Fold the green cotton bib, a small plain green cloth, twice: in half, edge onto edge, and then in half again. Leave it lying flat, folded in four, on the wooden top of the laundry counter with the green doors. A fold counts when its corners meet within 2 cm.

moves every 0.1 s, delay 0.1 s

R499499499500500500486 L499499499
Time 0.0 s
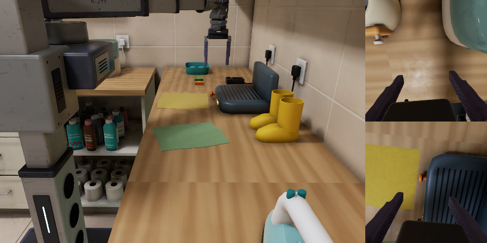C523 R533560554500600500600500499080e514497538 L329560643500600500600500499080e329497618

R498499494499505500500 L499499495
R496499486498512500500 L499499488
R493498473497523500500 L499499477
R490498462496532501500 L499499467
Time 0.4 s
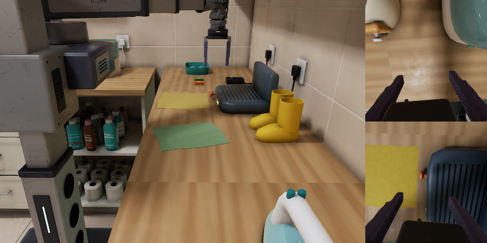C523 R532560549500600498599500485073e513497535 L329560639500600500600500499080e329497614

R487498451495541502500 L499499459
R486498445495547503500 L499499453
R485498442495551504500 L498499450
R485497441495552505500 L498499449
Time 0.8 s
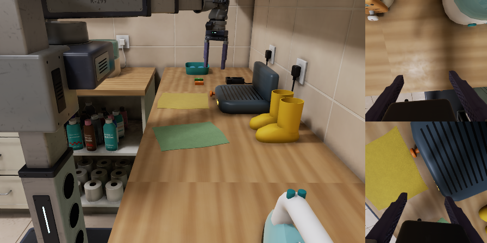C523 R528560529494600494574500432066e511497520 L329560622500600500600500499080e329497597

R484497440495552506500 L498499449
R484496441497551507500 L499499450
R484496442498551507500 L499499450
R485496442499551507500 L498499450
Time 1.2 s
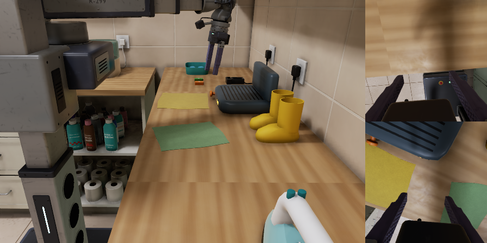C523 R522559506481598498514501401066e511497498 L329560602500600500600500499080e329497577

R485496441500552507500 L498499450
R485495441501552507500 L498499450
R484495441502552507500 L499499450
R484495442503551506500 L498499450
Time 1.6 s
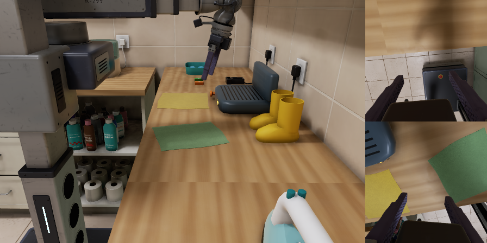C523 R517557484476596515447500415066e507497471 L329560583500600500600500499080e329497558

R485495444504549504500 L498500453
R487495449504545503500 L498500456
R489495458504537503500 L499500464
R492496468503528502500 L499500473
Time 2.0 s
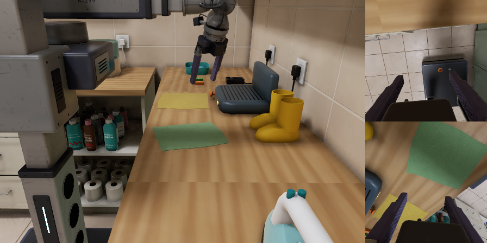C523 R512556464486593533408500460066e496497446 L329560566500600500600500499080e328497541

R494498481502518501500 L499500484
R497499491500509500500
hold
hold
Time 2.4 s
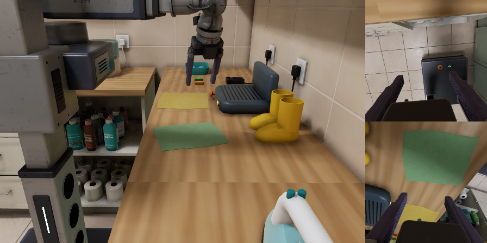C523 R511555458491593537403500476066e492497440 L329560562500600500600500499080e328497537

hold
hold
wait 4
R499502501e500503500 L499503501e500503500
R499508501e500509500 L499509501e500509500
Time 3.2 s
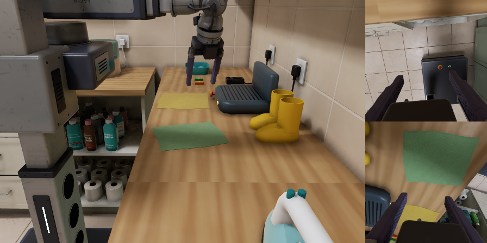C523 R511556458491593536403500475066e492497441 L329560562500600500600500499080e328497537

R499516501e500517500 L499517501e500517500
R500523500e500522501 L500524500e500522500
R500529500e500525502 L500529500e500525500
R500532500e499525503 L500532500e500525500
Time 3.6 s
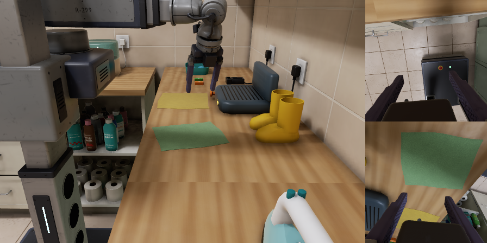C523 R511564458491593536403500475066e492505441 L329568562500600500600500499080e328505537

R499530501e499525502 L499531501e500525500
R499529501e500525501 L499532501e500525500
R499528500e500525500 L499531501e500525500
R500529500e500525500 L500532500e500525500
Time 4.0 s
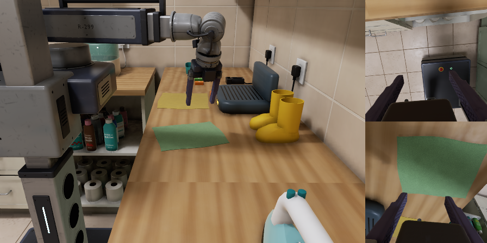C523 R511574458491593535403500475066e492515441 L328578562500600500600500499080e328515537

R500530500e500525501 L500532500e500525500
R500529501e500525501 L500531500e500525500
R499529501e500525501 L499532501e500525500
R499529500e500525500 L499532501e500525500
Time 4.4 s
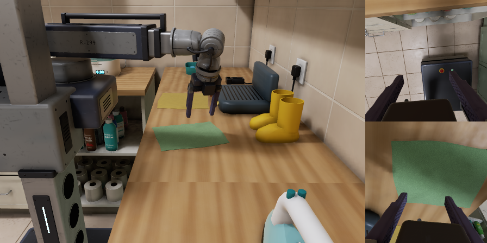C523 R511584458491593535403500475066e492525441 L329588562500600500600500499080e328525537

R499529500e500525500 L499531501e500525500
R500528500e500525499 L500530500e500525500
R500524501e501525498 L500526500e500525500
R500517501e501519497 L500519500e500519500
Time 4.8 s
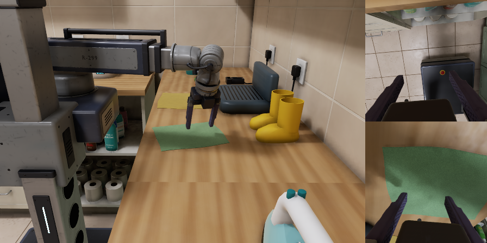C523 R511594458491593535403500475066e492535441 L329598562500600500600500499080e328535537

R499508500e500510498
hold
L499499501
R500499501
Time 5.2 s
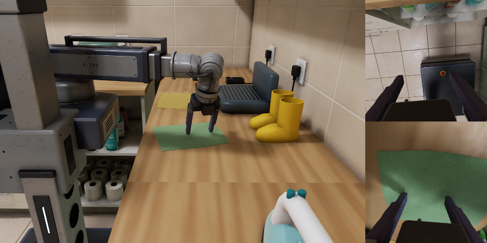C523 R511596458491593536403500475066e492538441 L329600562500600500600500499080e328538537

hold
hold
R500500501
R502501501498500499500
R503502502497499499500
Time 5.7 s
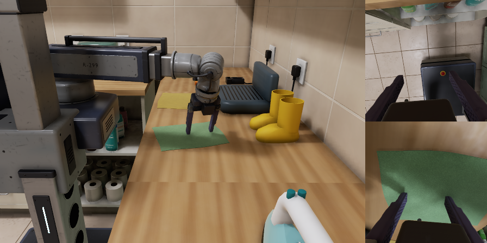C523 R511596458491593536403500475066e492538441 L328600562500600500600500499080e328538537

R504503502495499499500
R503503501495499499500
R502503501496500499500
R500502500497500499500
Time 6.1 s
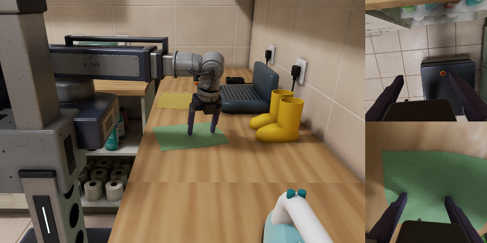C523 R513597459492595530403500474066e493538444 L328600562500600500600500499080e328538537

R500501500498500499500
R500501500498500499500
R500501500498500500500
R499501500498500500500
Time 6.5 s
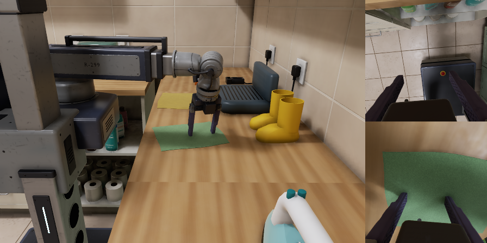C523 R513598459493596527403500474066e492538445 L328600562500600500600500499080e328538537

R499500500498500499500
R500500500498500499500
R500500500497500499500
R500501500
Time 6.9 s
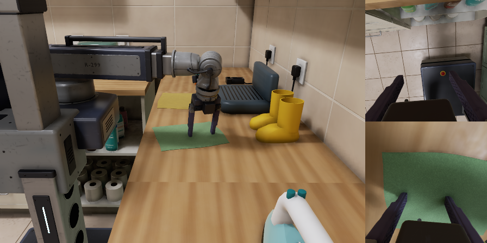C523 R513598459494597524403500474066e492538447 L328600562500600500600500499080e328538537

R499501500497500499500
R499500500497500499500
R500499500500500500500
R500499500500500500500
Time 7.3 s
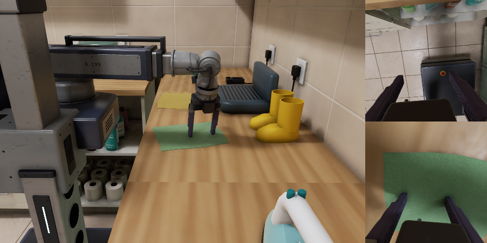C523 R513599459495598521403500474066e491538448 L328600562500600500600500499080e328538537

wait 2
R499499501500500500500
hold
R499500500
R501500498499500500500
R504500494
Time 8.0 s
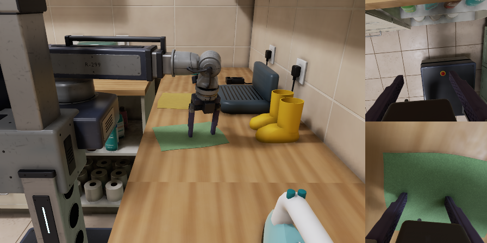C523 R513599458494597522403500474066e491538448 L328600562500600500600500499080e328538537

R507500490
R509500488
R509500488
R509500489
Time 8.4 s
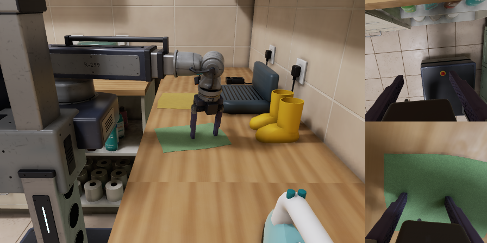C523 R515599455494597522403500474066e494538445 L328600562500600500600500499080e328538537

R509500489
R509500489
R507500491
hold
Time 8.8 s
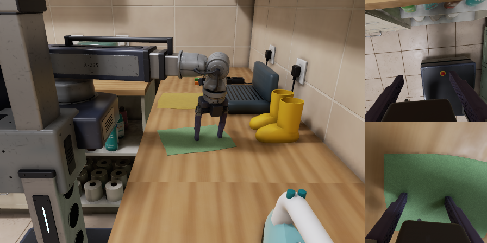C523 R518599451494597522403500474066e497538442 L328600562500600500600500499080e328538537

R502497499505501502500
R501492501511501503500
R497491502512500503500
R491493503
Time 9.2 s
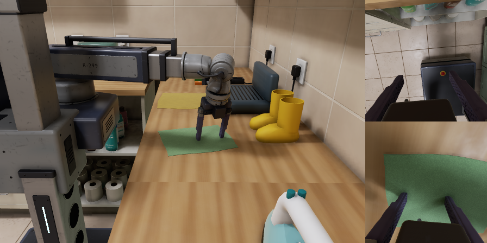C523 R519597451492594532403500475066e499538437 L329600562500600500600500499080e328538537

R484497504502500501500
R480498505
R480499505500500500500
R482499504
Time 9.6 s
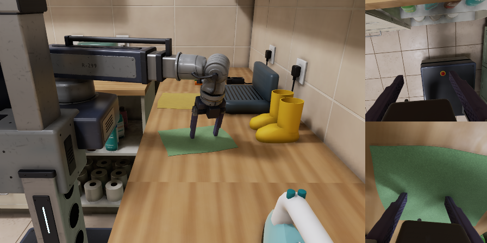C523 R512597452491594534403500475066e493538437 L328600562500600500600500499080e328538537

R488499503
hold
hold
hold
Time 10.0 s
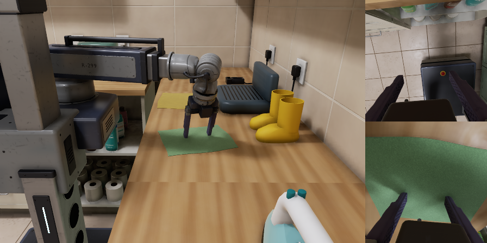C523 R509597453491594534403500475066e490538438 L328600562500600500600500499080e328538537

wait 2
R499501500497500499500
R499504499494500498500
R499504499493500498500
R499502499495500499500
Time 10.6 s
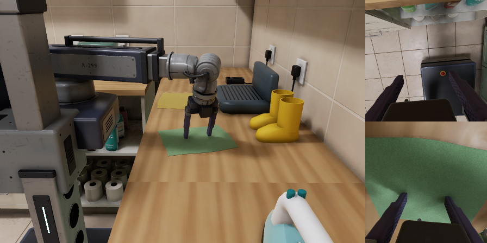C523 R509598453492595529403500475066e489538440 L328600562500600500600500499080e328538537

R500501499496500499500
R501501500
R501500500498500500500
R500500500499500500500
